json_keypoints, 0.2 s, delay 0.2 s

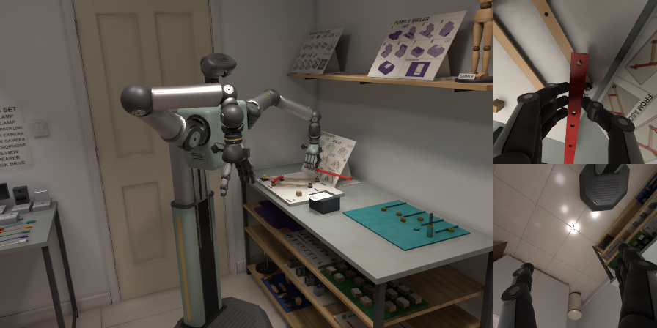R 379 -346 374, 0 -1 -100, 0 100 -1, 126, tips 0 -75 145, 23 74 147, 0 74 147, -23 74 147. L 215 736 118, -1 -4 -100, 34 94 -4, 16, tips 0 18 144, 23 -16 146, 0 -16 146, -23 -17 146. Base. Camera 1091 -1399 800, -52 81 -27, 85 52 -5
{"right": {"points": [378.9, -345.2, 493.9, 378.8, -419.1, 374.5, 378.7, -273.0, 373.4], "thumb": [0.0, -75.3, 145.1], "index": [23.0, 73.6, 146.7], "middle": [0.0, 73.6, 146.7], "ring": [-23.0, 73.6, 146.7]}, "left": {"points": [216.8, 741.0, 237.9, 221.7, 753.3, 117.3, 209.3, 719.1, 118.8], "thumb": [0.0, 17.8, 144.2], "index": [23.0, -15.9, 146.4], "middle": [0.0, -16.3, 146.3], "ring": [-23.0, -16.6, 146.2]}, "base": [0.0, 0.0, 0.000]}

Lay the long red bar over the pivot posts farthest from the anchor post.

{"right": {"points": [379.1, -345.5, 493.9, 379.0, -419.3, 374.3, 378.9, -273.2, 373.4]}, "left": {"points": [220.9, 732.0, 242.9, 225.0, 736.2, 122.5, 212.1, 719.0, 123.4], "thumb": [0.0, -0.9, 135.9], "index": [23.0, -4.5, 142.6], "middle": [0.0, -6.0, 143.0], "ring": [-23.0, -5.9, 142.3]}}
